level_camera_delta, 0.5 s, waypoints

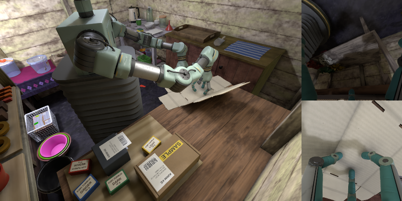R 289 598 721, 0 100 1, -45 0 90, 55, tips 0 -35 146, 31 18 146, -31 18 146. L 218 674 948, 8 91 -41, 77 20 61, 142, tips 0 109 127, 95 -55 129, -92 -53 131. Base. Camera 1435, -4 68 73, 100 6 0

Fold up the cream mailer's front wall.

R498513496499500500501t500499501i502498503m502499500 L514432478527500505500t500500500i501501500m494497495 B500500500
